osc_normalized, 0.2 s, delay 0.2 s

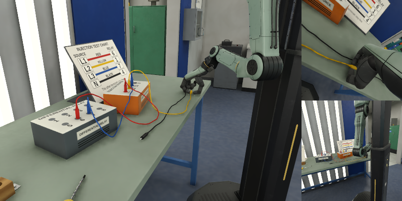R 209 -281 -3, -3 -4 -100, 83 -56 0, 6, tips 22 38 129, 24 74 129, 8 53 90, -13 49 79. Base. Camera 584 905 400, -11 -93 -34, -99 12 0

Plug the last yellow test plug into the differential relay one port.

[0.000, 0.000, 0.000, 0.000, 0.000, 0.000, 0.97, -0.001, 0.026, -0.003, 0.005, -0.022, 0.000, 0.000, 0.000, 0.000, 0.000, 0.000, 0.000, 0.000, 0.000, 0.000]
